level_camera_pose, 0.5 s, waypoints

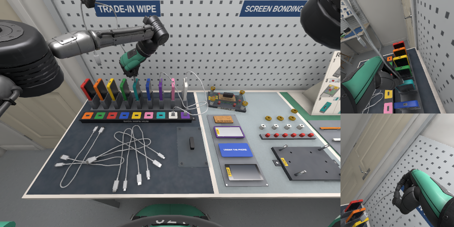R -230 46 440, -43 82 37, -61 -57 55, 0, tips 18 38 107, 19 51 108, 6 45 63, -10 43 56, -22 42 51. L -166 294 502, -10 95 30, 97 3 24, 0, tips 15 -38 126, 17 -52 126, 6 -44 67, -10 -42 59, -22 -41 53. Base. Head 0 43. Camera 488, 0 74 67, 100 0 0
R442511360457582537439443555000t500500500i500500500m500500500r500500500l500500500 L459574376490595530597503524000t500500500i500500500m500500500r500500500l500500500 B500500500 E500500

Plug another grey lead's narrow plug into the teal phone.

R442512360t500507496i501494496 Lt500487497i502511497m500500499r500499500l501500500
